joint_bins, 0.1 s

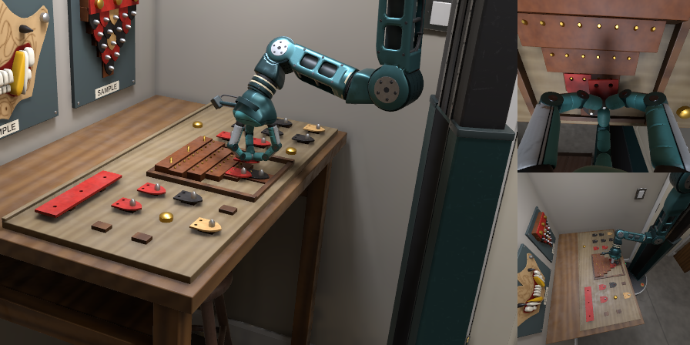R joints 33 -13 113 38 -88 109, 319 -75 45, 0 1 -100, -76 -65 0, 7, tips 0 -11 135, 11 6 135, -10 6 135. Torso joints 811. Base. Camera 329 1295 601, -2 -92 -39, -100 -1 7

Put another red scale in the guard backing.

129 128 127 128 128 127 0 128 128 128 128 128 128 128 128 128 128 128 128 128
